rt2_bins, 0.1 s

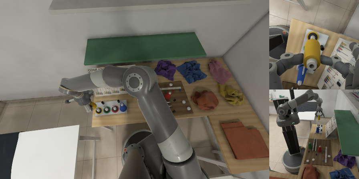R -187 598 224, 0 1 -100, 18 98 1, 32, tips 0 -34 159, 30 95 176, 0 22 159, -30 95 176. Base. Head 59 64. Camera -28 210 977, 23 37 -90, 86 -52 0

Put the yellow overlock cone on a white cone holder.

0 129 128 115 128 128 128 225 128 128 128 128 128 128 128 128 128 128 128 128 128 128 128 128 128
